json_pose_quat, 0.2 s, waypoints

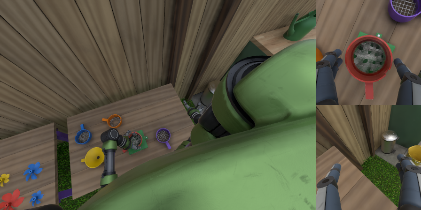R 317 -484 125, 55 -59 -60, -78 -62 -10, 126, tips 0 -75 146, 12 74 147, -12 74 147. L 307 46 96, 17 -34 -93, -97 -20 -10, 122, tips 0 70 146, 12 -69 147, -12 -69 147. Base. Camera 86 -31 987, 39 -22 -90, -49 -87 0
{"right": {"position": [0.317, -0.484, 0.125], "rotation": [0.155, 0.796, -0.406, 0.422], "gripper": 0.126, "thumb": [0.000, -0.075, 0.146], "index": [0.012, 0.074, 0.147], "middle": [-0.012, 0.074, 0.147]}, "left": {"position": [0.307, 0.046, 0.096], "rotation": [0.078, 0.756, -0.626, 0.174], "gripper": 0.122, "thumb": [0.000, 0.070, 0.146], "index": [0.012, -0.069, 0.147], "middle": [-0.012, -0.069, 0.147]}, "base": [0.000, 0.000, 0.000]}

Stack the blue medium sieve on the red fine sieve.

{"left": {"position": [0.311, 0.051, 0.138], "rotation": [0.071, 0.740, -0.640, 0.192], "gripper": 0.126, "thumb": [0.000, 0.075, 0.146], "index": [0.012, -0.074, 0.147], "middle": [-0.012, -0.074, 0.147]}}
